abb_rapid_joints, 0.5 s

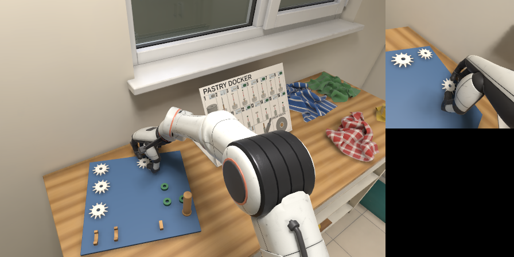R joints -2 46 78 31 32 -57, 808 124 7, -4 10 -99, 92 38 0, 22, tips 23 36 155, 24 97 156, 9 61 93, -14 57 83, -30 58 75. Torso joints 453. Base. Camera 165 193 725, 71 -28 -65, -33 -94 4
MoveAbsJ [-2.4,45.7,78.4,30.9,31.5,-56.6], vmax, fine, tool0;
g_MoveTo 22.3;
Set_thumb [23.2,35.7,154.6];
Set_index [23.9,97.2,155.9];
Set_middle [8.9,61.4,93.3];
Set_ring [-13.7,57.4,83.2];
Set_little [-30.4,57.6,75.4];
Set_torso [453.3];
Set_base [0.0,0.0,0.0];

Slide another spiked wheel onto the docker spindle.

MoveAbsJ [-1.5,41.2,79.5,26.3,34.8,-53.4], vmax, fine, tool0;
g_MoveTo 8.1;
Set_thumb [24.2,39.9,153.7];
Set_index [24.4,93.8,155.4];
Set_middle [8.9,63.3,89.3];
Set_ring [-14.8,59.8,80.4];
Set_little [-30.1,58.2,73.5];
Set_base [-0.1,-0.2,0.0];
